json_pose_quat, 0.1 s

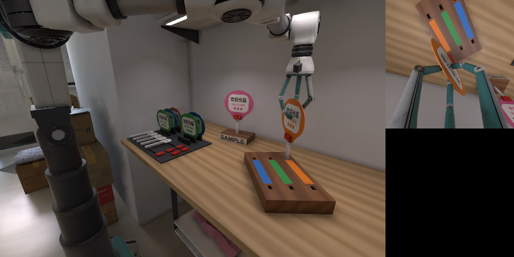R 671 -475 1036, 0 0 -100, 26 97 0, 0, tips 0 -4 198, 6 4 199, -4 3 199. Base. Camera -16 -716 1209, 61 73 -31, 75 -66 -4
{"arm": {"position": [0.671, -0.475, 1.036], "rotation": [0.000, -0.129, -0.992, 0.002], "gripper": 0.000, "thumb": [0.000, -0.004, 0.198], "index": [0.006, 0.004, 0.199], "middle": [-0.004, 0.003, 0.199]}, "base": [0.000, 0.000, 0.000]}

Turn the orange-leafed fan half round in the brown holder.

{"arm": {"position": [0.671, -0.476, 1.062], "gripper": 0.021, "thumb": [0.000, 0.013, 0.191], "index": [-0.016, -0.009, 0.188], "middle": [0.018, -0.011, 0.188]}}
